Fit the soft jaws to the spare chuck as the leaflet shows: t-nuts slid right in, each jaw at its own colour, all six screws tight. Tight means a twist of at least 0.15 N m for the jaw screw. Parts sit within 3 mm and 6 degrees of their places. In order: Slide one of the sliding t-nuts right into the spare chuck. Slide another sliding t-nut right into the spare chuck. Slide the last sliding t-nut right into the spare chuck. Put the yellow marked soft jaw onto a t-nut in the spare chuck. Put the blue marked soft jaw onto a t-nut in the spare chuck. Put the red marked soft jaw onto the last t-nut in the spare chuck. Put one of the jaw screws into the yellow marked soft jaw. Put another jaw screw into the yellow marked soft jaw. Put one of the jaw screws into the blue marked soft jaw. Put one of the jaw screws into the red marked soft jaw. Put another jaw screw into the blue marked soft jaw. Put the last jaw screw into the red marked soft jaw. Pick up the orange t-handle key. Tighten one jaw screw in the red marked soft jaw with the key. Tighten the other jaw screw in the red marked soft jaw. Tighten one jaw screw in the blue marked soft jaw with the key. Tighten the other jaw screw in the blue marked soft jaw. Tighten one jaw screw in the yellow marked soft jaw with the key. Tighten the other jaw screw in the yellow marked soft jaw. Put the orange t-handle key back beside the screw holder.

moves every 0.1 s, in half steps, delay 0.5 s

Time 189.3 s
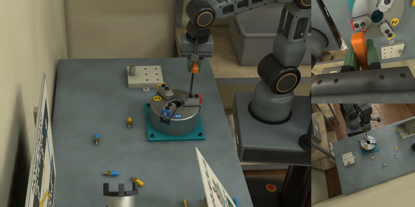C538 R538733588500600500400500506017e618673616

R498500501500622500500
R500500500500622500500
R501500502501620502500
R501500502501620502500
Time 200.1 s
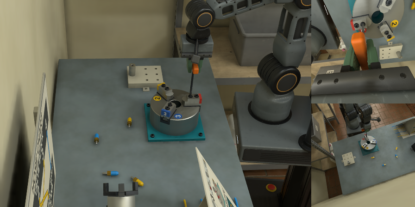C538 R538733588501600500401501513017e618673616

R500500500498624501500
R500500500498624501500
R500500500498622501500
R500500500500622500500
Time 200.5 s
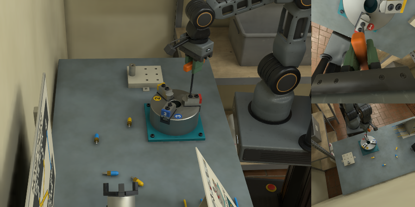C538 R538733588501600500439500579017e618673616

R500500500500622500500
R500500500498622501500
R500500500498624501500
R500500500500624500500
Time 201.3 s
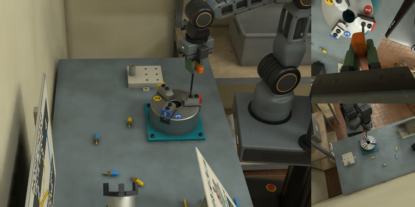C538 R538733588501600499595499531017e618673616

R500490500501496502500
R500492500499438503500
R500496500498400501500
R500500500500384500500
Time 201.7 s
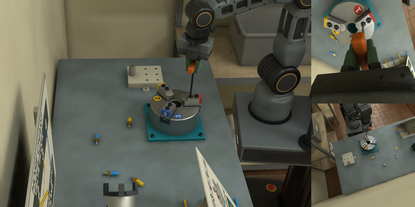C538 R538733588501600499589499455017e618673616

R498500501502380499500
R500500500502380499500
R500500500500380500500
R500500500500380500500
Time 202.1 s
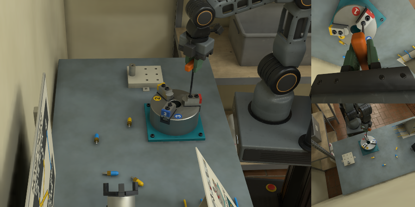C538 R539732588500600499586500449017e618673616

R498500501500380500500
R497500499500382500500
R499500498500382500500
R502498499500380500500
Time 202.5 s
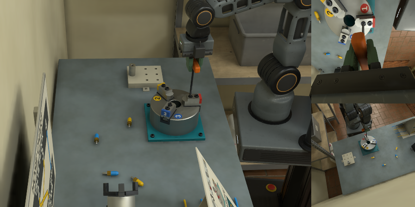C538 R538732588501600500595499532017e618673616

R500500500500380500500
R500500500500380500500
R500500500500380500500
R502498499500380500500
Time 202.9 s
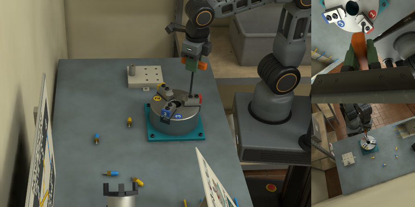C538 R538732588501600500526500596017e618673616

R500500500500380500500
R500500500500380500500
R500500500500380500500
R502498499501380502500
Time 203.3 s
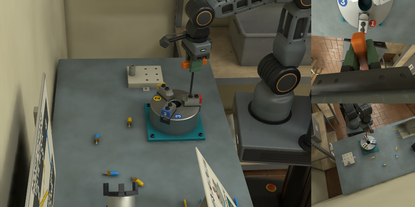C538 R538732588501600500442501582017e618673616

R502500499501380502500
R500500500500380500500
R501500502500380500500
R501500502500380500500
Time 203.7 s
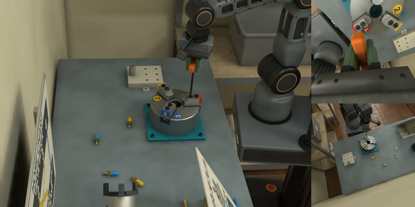C538 R538732588501600500402501519017e618673616

R501500502500388500500
R500500500500428500500
R500500500500472500500
R500498500
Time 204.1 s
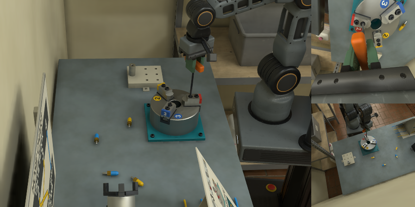C538 R538732588501600500431500428017e618673616

hold
R500500500
R500504500
R500508500500510500500
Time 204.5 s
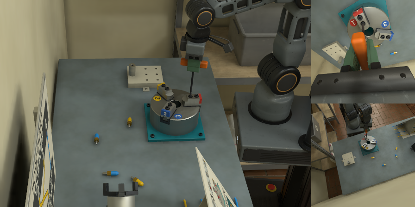C538 R539732588500600500487500401017e618673616

R500506500500552500500
R500502500500596500500
R500500500500618500500
R499500498500620500500
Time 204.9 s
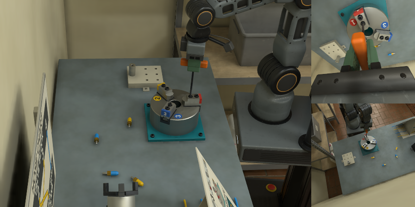C538 R539732588500600500488500401017e618673616

R499500498500620500500
R500500500498622501500
R498500501498624501500
R498500501500624500500
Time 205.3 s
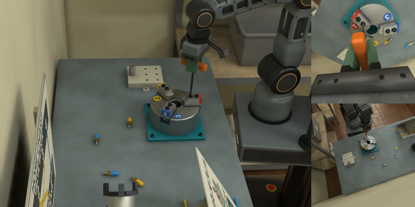C538 R539733588501600500444500417017e618673616

R497500499500624500500
R500500500500622500500
R500500500498622501500
R500500500498622501500
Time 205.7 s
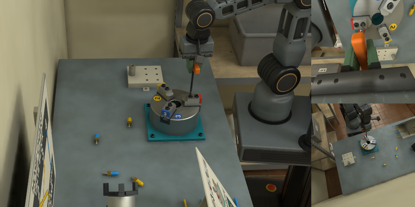C538 R539733588500600500400500491017e618673616

R500500500500624500500
R498500501500624500500
R498500501498622501500
R500500500498622501500
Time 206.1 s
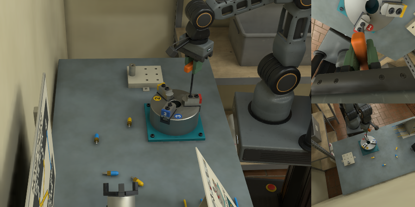C538 R538733588501600500431501572017e618673616

R500500500500624500500
R500500500500622500500
R500500500500622500500
R500500500498622501500
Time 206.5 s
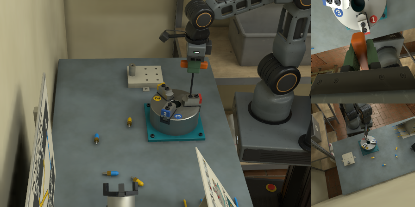C538 R538734588501600500524500597017e618673616

R500500500498624501500
R500500500500622500500
R500498500500622500500
R502498499500612500500
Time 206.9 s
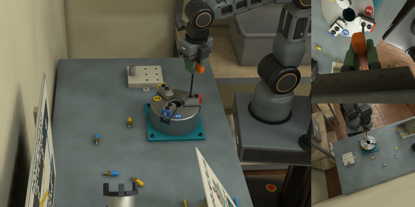C538 R538734588501600500591499542017e618673616

R502494499
R500492500500496500500
R500492500500438500500
R500496500500400500500
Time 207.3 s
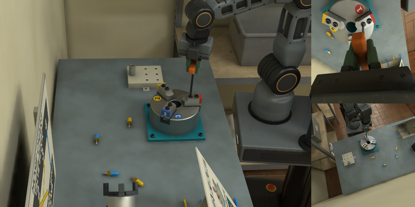C538 R538734588501600499594499466017e618673616

R498498501500382500500
R498500501500380500500
R498500501500380500500
R500500500500382500500
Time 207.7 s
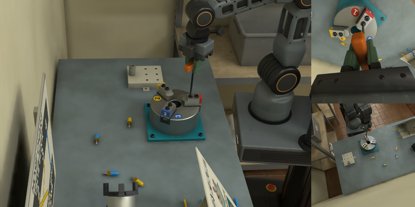C538 R539732588501600499586499449017e618673616

R499500498500382500500
R500500500500380500500
R500500500500380500500
R500500500500380500500
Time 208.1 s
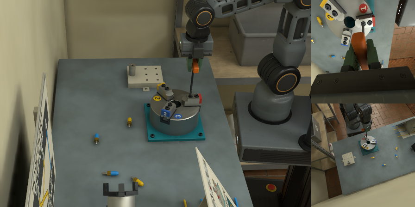C538 R538732588501600500598499522017e618673616

R499500498500380500500
R499500498500380500500
R500498500500380500500
R500498500500380500500
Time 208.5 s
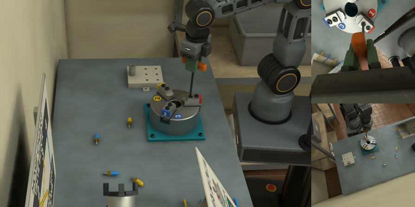C538 R538732588501600500546500589017e618673616

R500500500500380500500
R500500500500380500500
R502500499500380500500
R502500499500380500500
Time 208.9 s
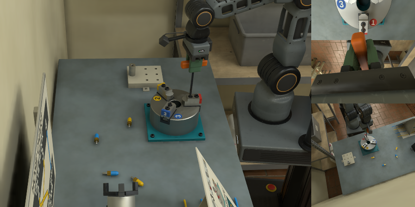C538 R538733588501600500461501592017e618673616

R500500500500380500500
R501498502500380500500
R501498502500380500500
R500500500501380502500
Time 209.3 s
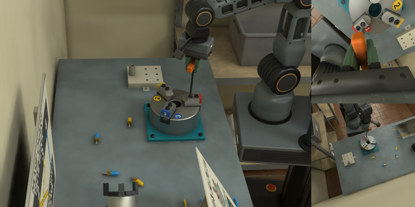C538 R538732588501600500404501529017e618673616

R500502500500380500500
R500502500500388500500
R501504502498428501500
R500506500498482501500
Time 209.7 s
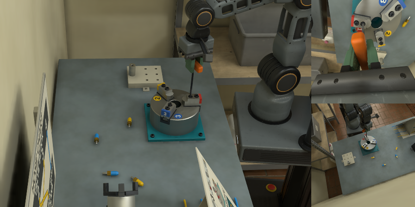C538 R538732588501600500416501445017e618673616

R500506500500544500500
R499502498500592500500
R499500498500614500500
R500500500500616500500
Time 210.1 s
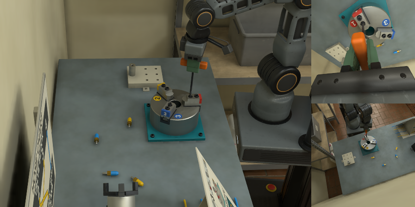C538 R539733588501600500486500401017e618673616

R500500500500618500500
R500500500498618501500
R500500500500618500500
R497500499500618500500
